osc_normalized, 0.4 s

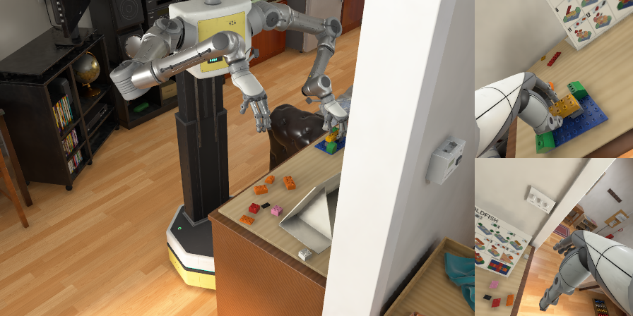R 659 -200 457, 0 0 -100, 100 0 0, 104, tips 9 -10 133, 25 112 135, 7 113 135, -11 113 131. L 410 399 66, 1 3 -100, -97 -23 -1, 25, tips 15 -30 134, 26 -71 135, 7 -71 135, -12 -47 60. Base. Camera 1718 -911 1187, -70 43 -57, 53 85 -2

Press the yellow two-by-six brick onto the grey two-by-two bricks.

[-0.002, -0.001, 0.001, 0.000, 0.000, 0.000, -1.00, 0.000, 0.000, 0.000, 0.000, 0.000, 0.000, 0.000, 0.000, 0.000, 0.000, 0.000, 0.000, 0.001, -0.002, -0.035, 0.006, -0.004, -0.005, 0.80, -0.006, 0.000, 0.000, 0.000, 0.000, 0.000, 0.000, 0.000, 0.000, 0.000, 0.000, 0.000, 0.000, 0.000, 0.000]
